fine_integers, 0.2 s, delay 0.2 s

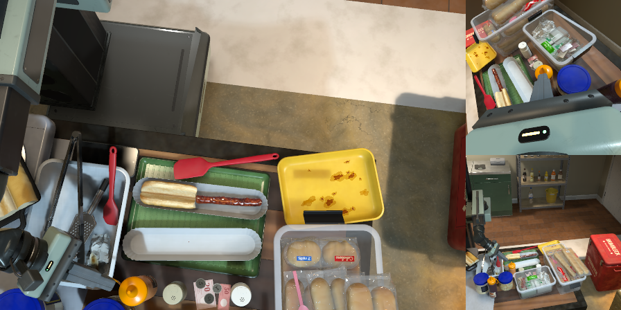R 250 -682 193, 66 -22 -72, -32 -95 0, 0. Camera 476 -612 1070, -3 22 -97, 99 13 0
24988,-68236,19347,27711,-4582,11149,0

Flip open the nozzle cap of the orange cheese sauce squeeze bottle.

23086,-67561,17720,28319,-4665,9849,0
